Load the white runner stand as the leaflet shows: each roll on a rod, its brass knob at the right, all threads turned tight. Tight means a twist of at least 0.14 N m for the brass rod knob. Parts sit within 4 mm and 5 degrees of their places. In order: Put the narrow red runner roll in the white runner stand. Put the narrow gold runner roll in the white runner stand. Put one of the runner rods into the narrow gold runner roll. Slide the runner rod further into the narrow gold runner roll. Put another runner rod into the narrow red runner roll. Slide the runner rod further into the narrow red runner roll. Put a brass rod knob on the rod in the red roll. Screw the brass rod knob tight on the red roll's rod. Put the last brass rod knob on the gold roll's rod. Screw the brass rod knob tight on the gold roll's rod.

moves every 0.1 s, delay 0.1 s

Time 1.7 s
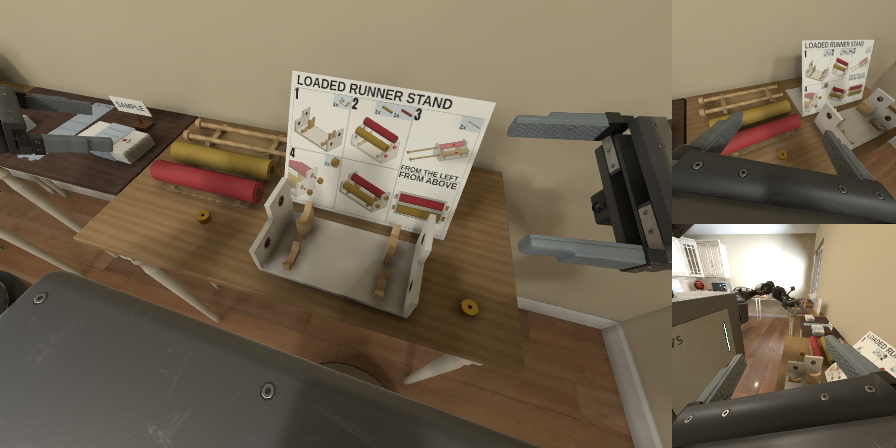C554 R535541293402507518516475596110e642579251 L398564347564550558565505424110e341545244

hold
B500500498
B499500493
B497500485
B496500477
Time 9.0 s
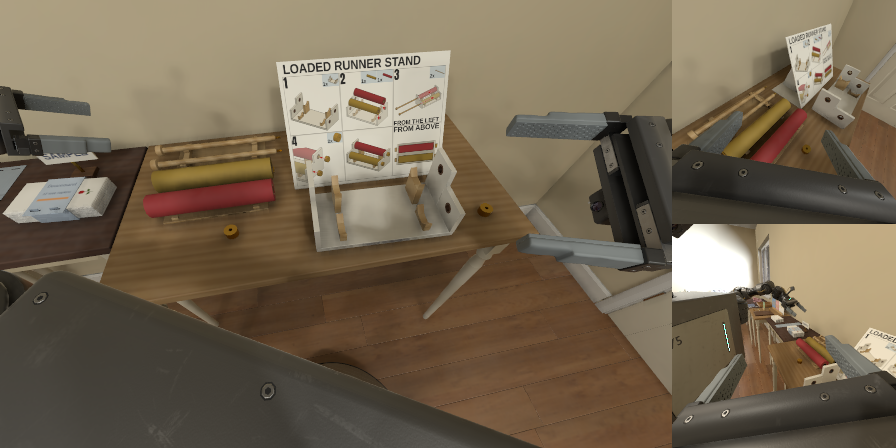C554 R535541293402507518516475596110e642579252 L397564347564550558565505424110e341545244

B504500563
B504500557
L501499500 B504500550
B503500545
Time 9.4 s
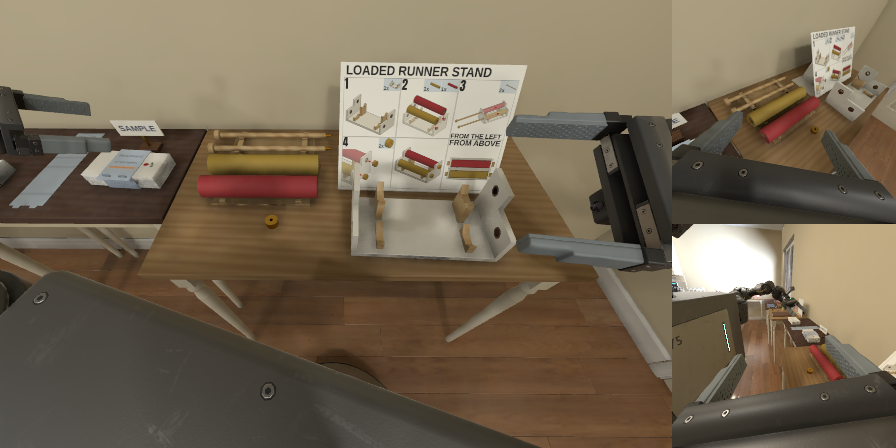C554 R535541293402507518516475596110e643579249 L397564347564550559565505424110e342545247

B502500537
B502500529
R501500499 L500500500 B502500522
L501500501 B501500514
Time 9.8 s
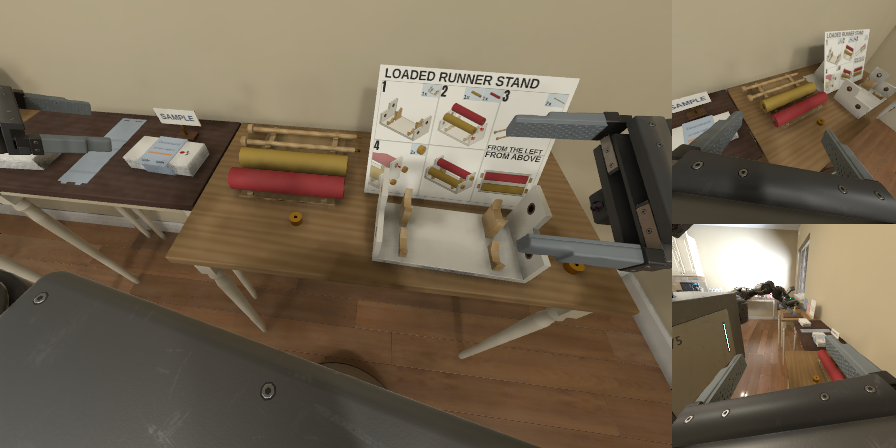C554 R535541293402507518516475596110e642579251 L397564347564550558565505424110e341545245

L502500501
hold
hold
hold
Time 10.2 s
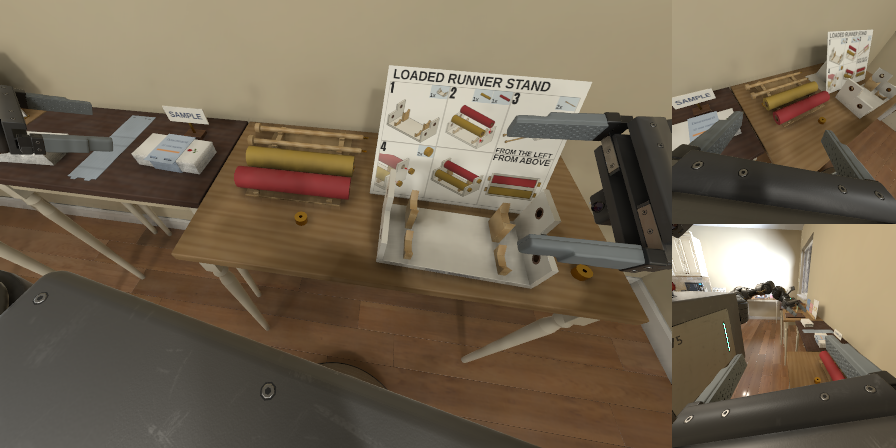C554 R535541293402507518516475596110e642579252 L398564347564550558565505424110e341545244

hold
R506504500499501500460 L506505502500502502460
R514508501499502499460 L513510506501504504460
R528516502498504499460 L524519511501508506460
R539523503496505499460 L534527515501512509461
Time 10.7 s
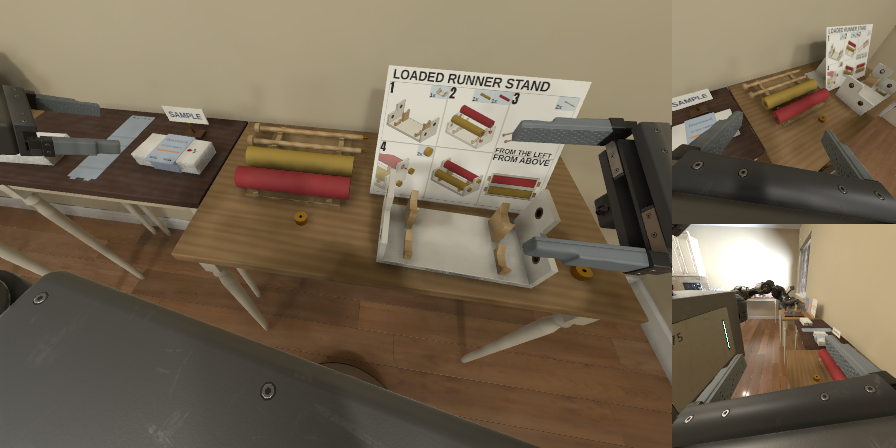C554 R538543293402508520517476595103e644580248 L400566348564551557563507422108e341544247

R547529503495506498460 L540532517502514510500
R551532504495507498474 L542534518502514511500
R552533504495508498500 L542535518502515511500
R552533503495507498500 L542534518502516510500
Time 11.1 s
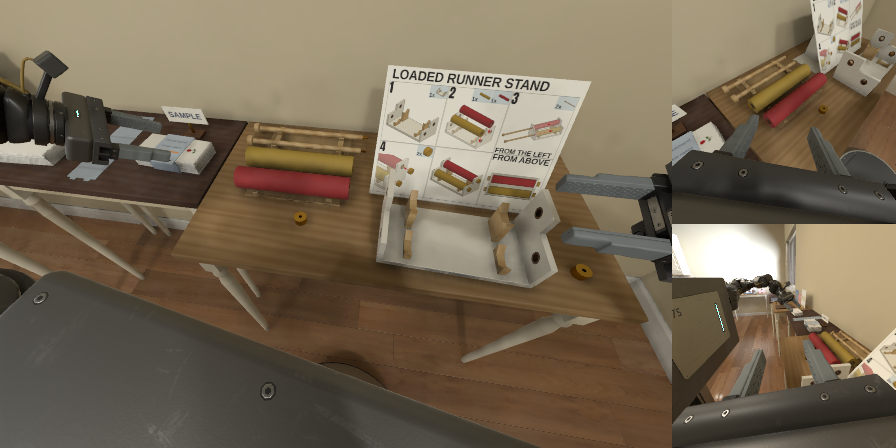C554 R557555294405511528526481595048e649579223 L416579355566560545544517412069e341544268

R552535503495507497500 L542535518502516509500
R551535504496508498500 L542535519502516509500
R551536504496508498500 L542534519502516508500
R551538505495508498500 L542533518502516508500
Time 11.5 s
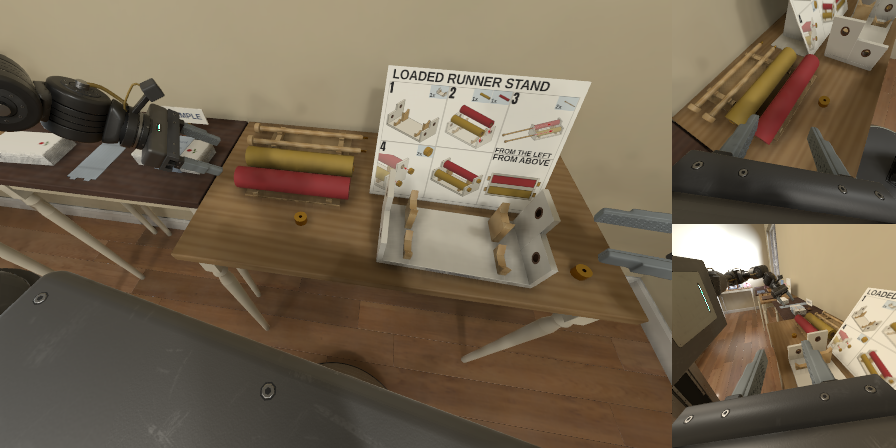C554 R577568296408516536534486593048e651569203 L432593362567567532522524405069e348550294

R549538507495508498500 L540532517502516507500
R548539507495508498500 L536529516501515506500e534512546
R547541508495508499500 L527522512501511505500e527507532
R546543511495508499500 L517513508501507503500
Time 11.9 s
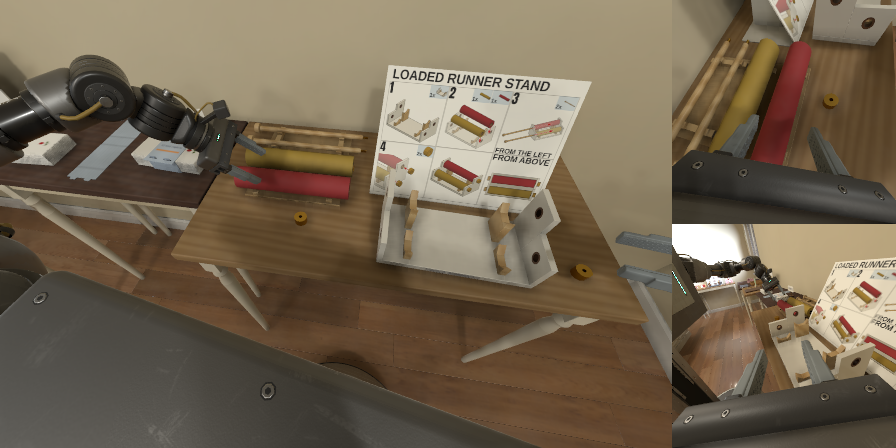C554 R601586298414521547546492588048e651564197 L452609371565574516493527404069e362557317

R542544514496508499500 L507507502
R538544517496508498500 L502501500
R534545520495508498500
R529542522496507499500 L499499500
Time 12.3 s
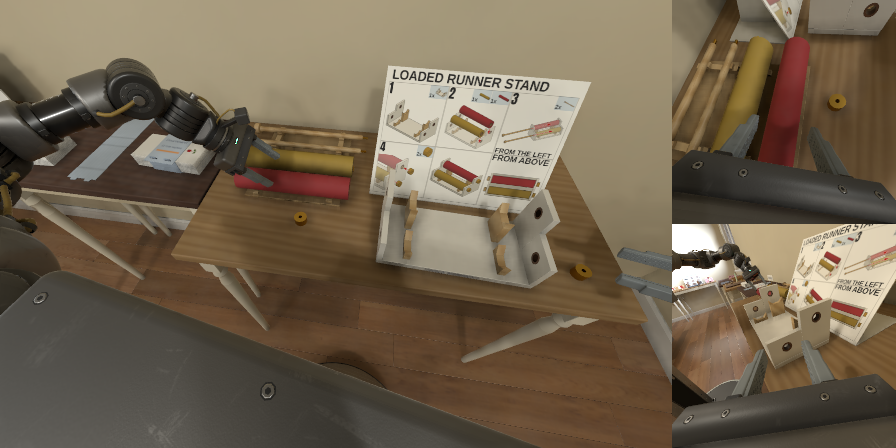C554 R618602303420525554555496583048e650572203 L456613373564576512486527405069e366559322

R520532519497505499500
R512521513498503499500
R505510506499502499500
R501503502
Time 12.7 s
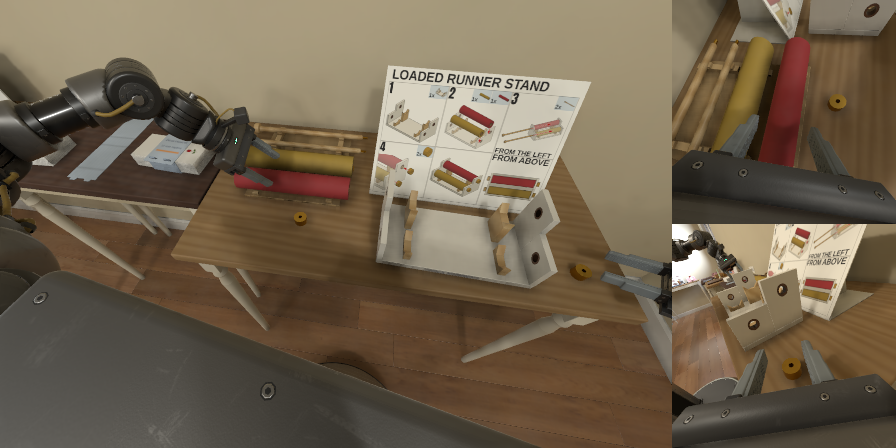C554 R630619311425529560562500578048e649578214 L456613373564576512486527405069e366559322

L500500500
hold
L501501500
L504505500
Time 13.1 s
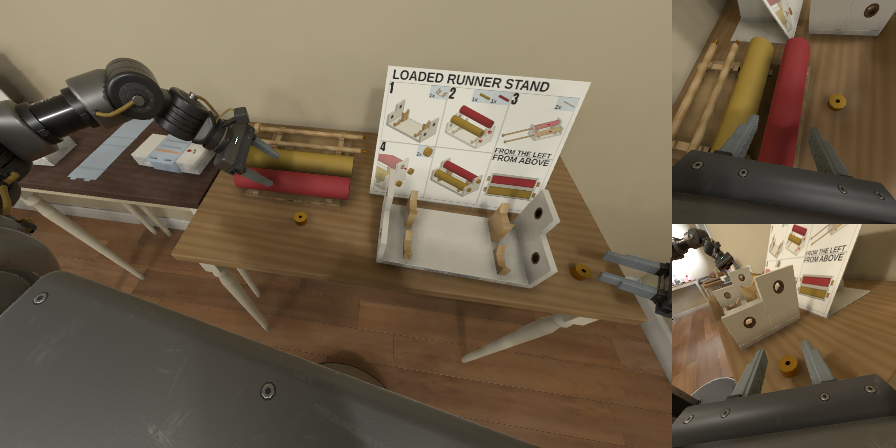C554 R630620312426529560563500578048e649579214 L456613373564576512486527405069e366559322

L508510501
L513515502
L516519503
L516519503
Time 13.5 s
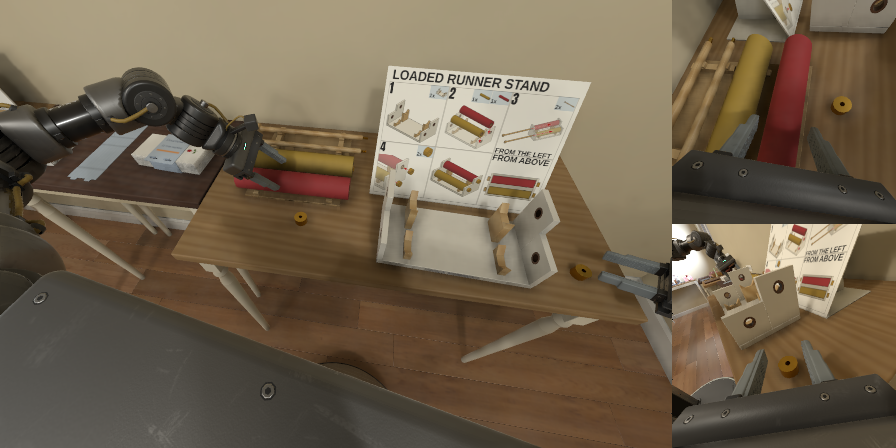C554 R630620312426529560563500578048e649579214 L461618374564576512486527405069e369561324

L514517502
L512515501
L510513502501500500500
L508509502
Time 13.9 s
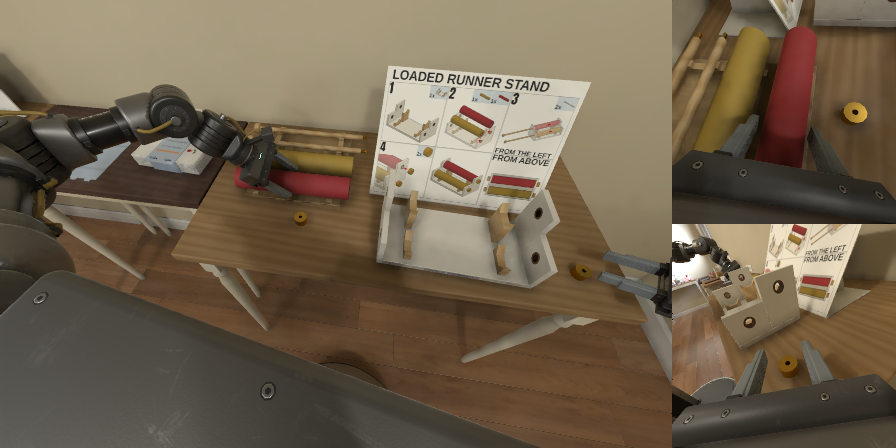C554 R630620312426529560563500578048e649579214 L467625375564576512486527405069e373565328

L505505501
hold
L500500500
L500500500500500500478
hold
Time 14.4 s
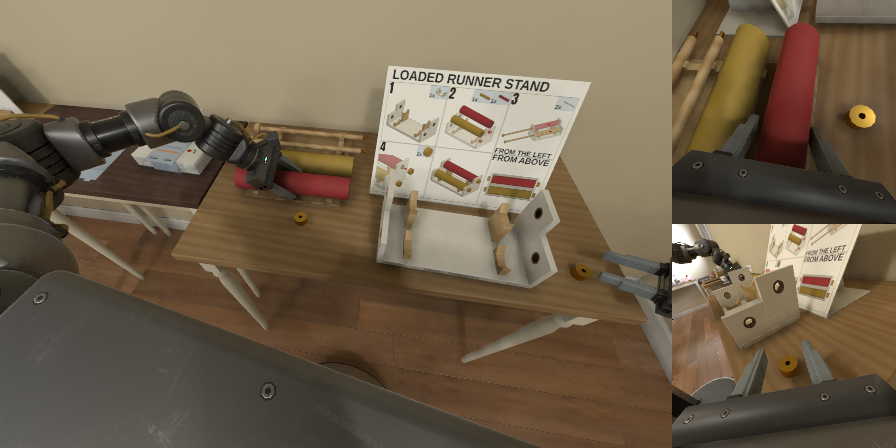C554 R630620312426529560563500578048e649579214 L469627375564576513486528405069e375567329

hold
hold
hold
hold
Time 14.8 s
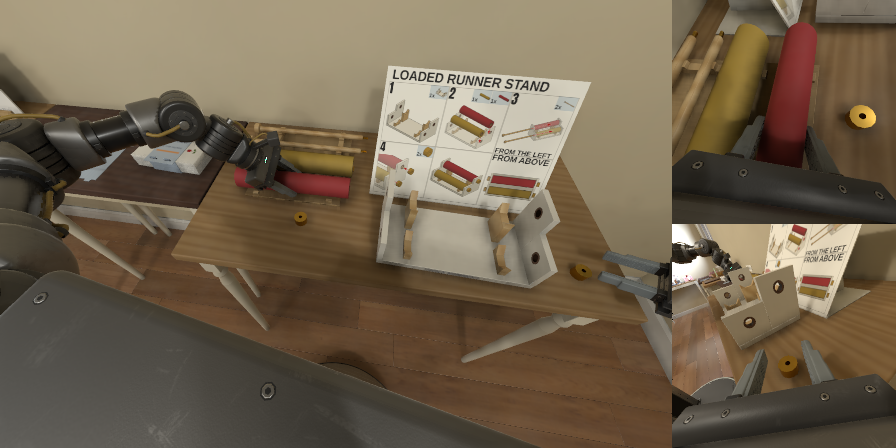C554 R630620312426529560563500578048e649579214 L469627375564576513486528405053e375567329

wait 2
L500490500
L502479501
L511468504502500500500
L522462507503501499500
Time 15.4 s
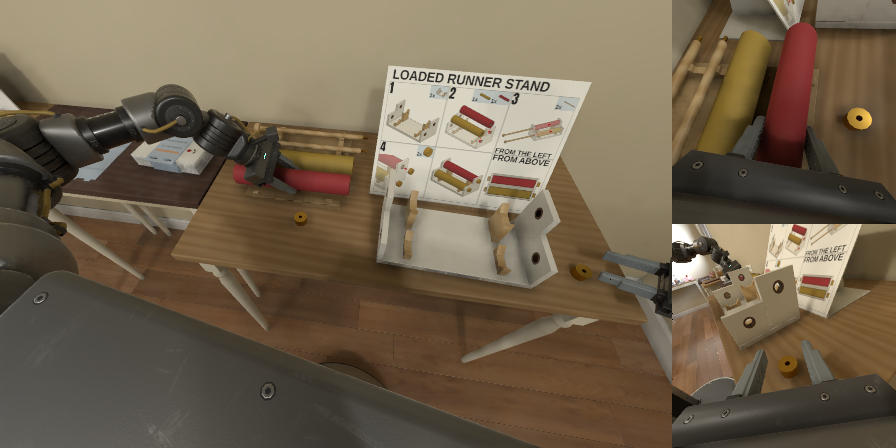C554 R630620312426529560563500578048e649579214 L469624375564576513486528405052e375565329

L531460510505501499500
L537461510506501498500
L540464505506501498500e526484519
L541466501506501498500
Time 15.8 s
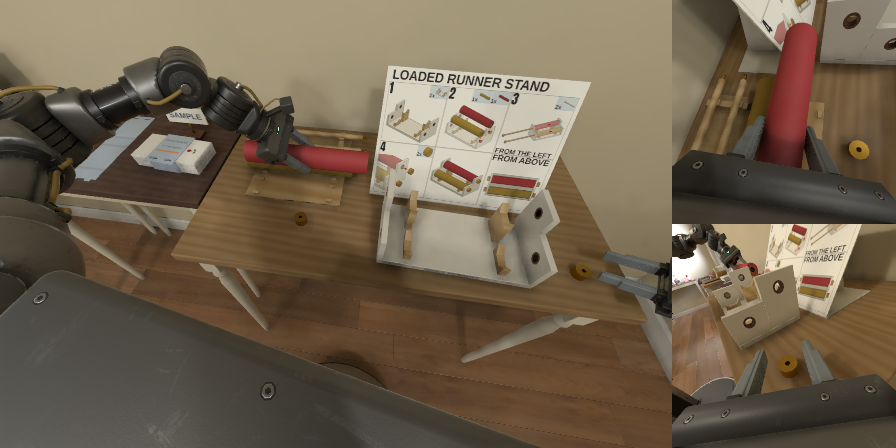C554 R630620312426529560563500578048e649579214 L481607379566574517485535407052e383560336

L543468496506501499500
L544472491506501499500
L546477487506500498500
L547481483506500498500
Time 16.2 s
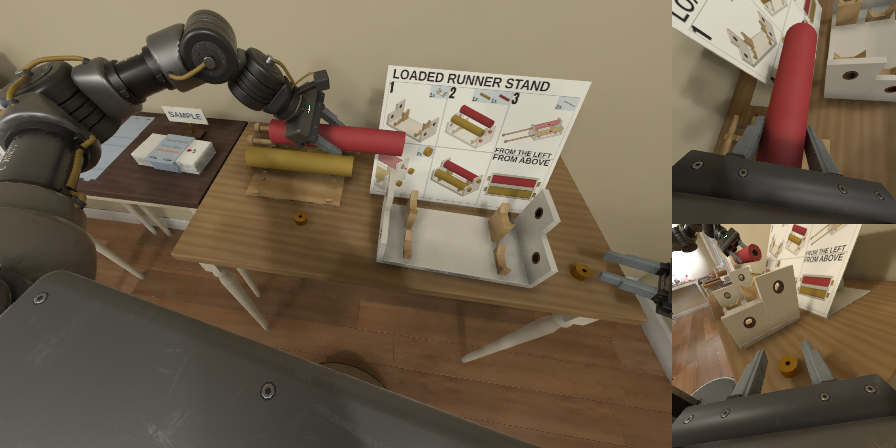C554 R630619312426529560563500578048e649579214 L497594378567571522485542410052e396553343

L548485479506501498500
L547490477506501499500
L547494475506501499500
L547497474506501499500
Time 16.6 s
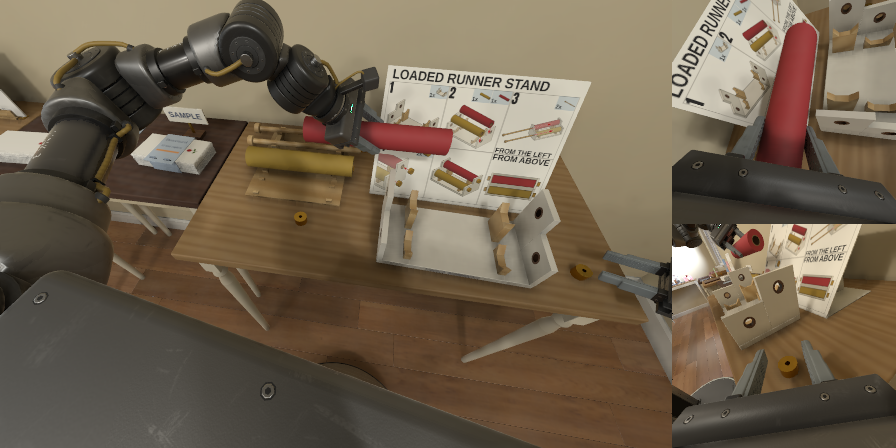C554 R630619312426529560563500578048e649579214 L520587369569567528485551415052e413551349

L546500474506500499500
L546502474506500499500
L546505474506501499500
L546507473506501499500
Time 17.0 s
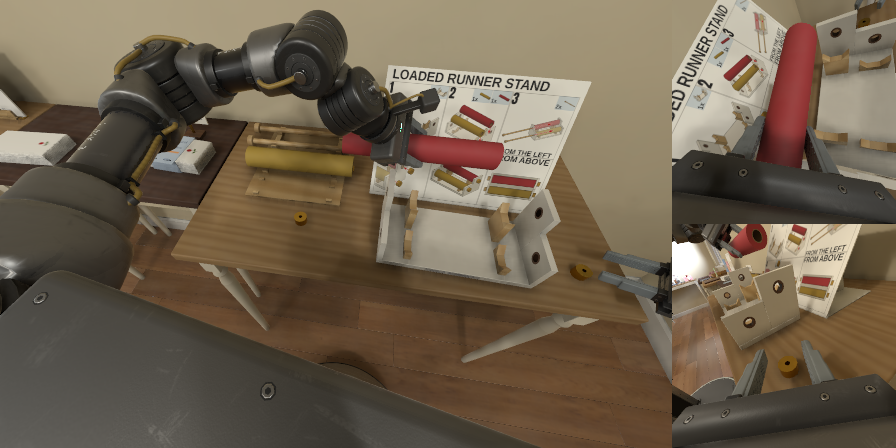C554 R630619312426529560563500578048e649579214 L541587358569564534485558420052e434550352

L544509474506500499500e551500494
L542509476505500499500
L532507481504500499500
L521505487503500499500
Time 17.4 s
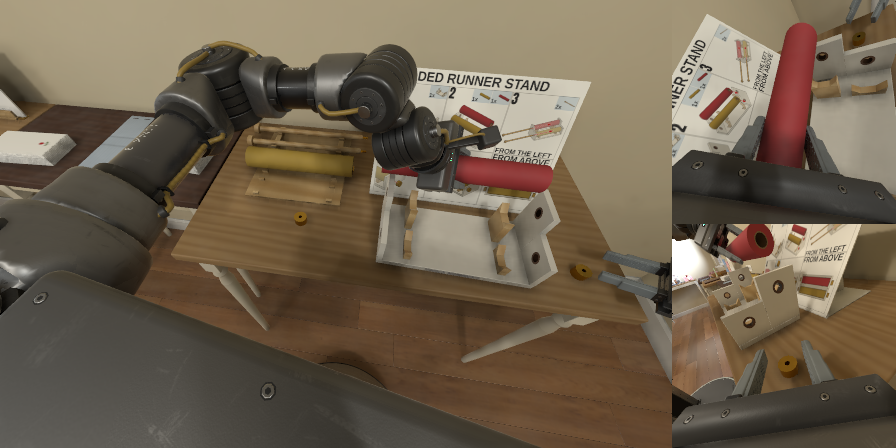C554 R630620312426529560563500578048e649579214 L560591348570560539486565425052e456551349

L509502495
L501500499
hold
hold
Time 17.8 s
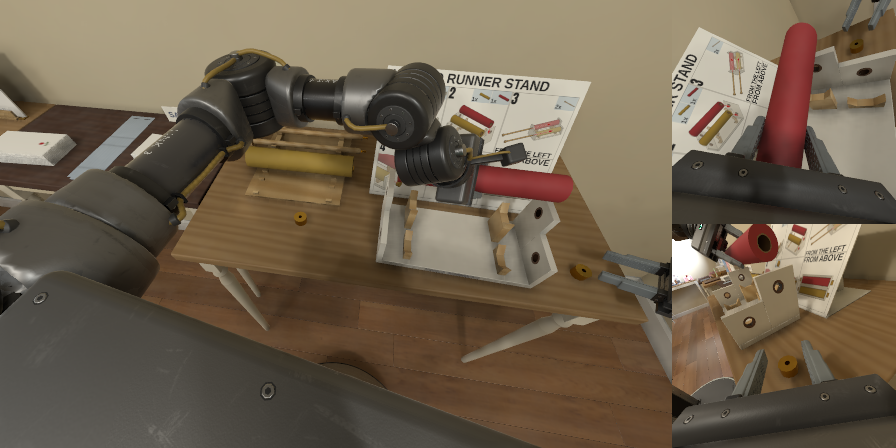C554 R630620312426529560563500578048e649579214 L566592344571558540486567427052e462552348

L500503500
L500507500500500501500
L500514500
L500519500
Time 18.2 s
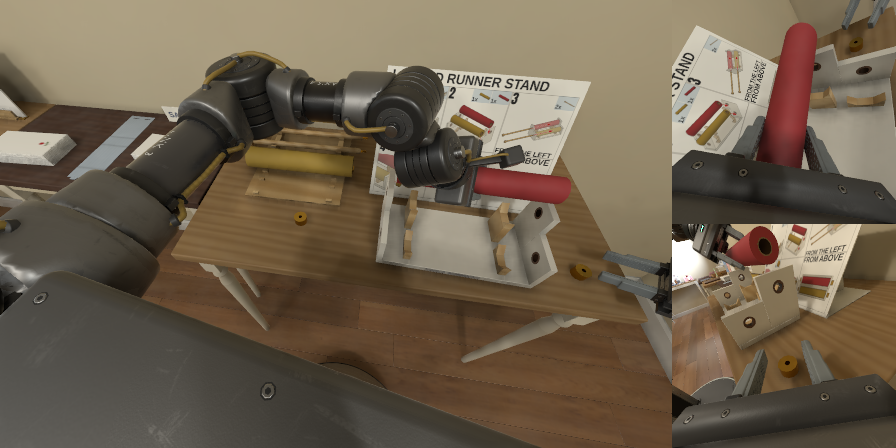C554 R630620312426529560563500578048e649579214 L566594344570559540486567427052e462552348

L500524500
L499526500
L499523500
L499519500
